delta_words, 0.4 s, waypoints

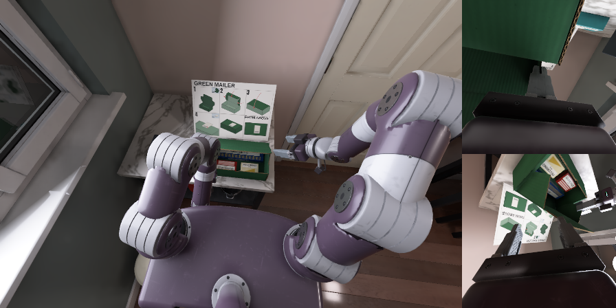R 206 609 396, -51 69 51, -68 3 -73, 72. L -102 742 425, 9 4 100, -100 2 9, 2. Base. Camera 1649, 0 86 51, 100 0 0

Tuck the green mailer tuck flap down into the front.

R left 27 up 33 away 20 tipnear 5 ccw 14 tipright 8 open 14 L right 2 down 1 away 1 tipaway 0 close 2 B500500500
